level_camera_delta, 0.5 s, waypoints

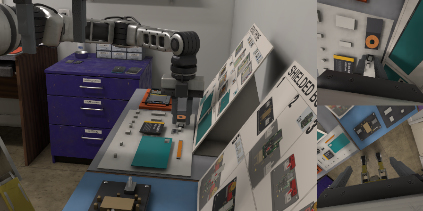R -166 109 617, 0 100 0, -45 0 -89, 110. L 75 373 947, 1 100 -1, 99 -1 -16, 25. Base. Camera 394, 1 33 94, 100 -3 0

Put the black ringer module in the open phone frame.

R501500501500500500500 L500506500500500500475 B499500500
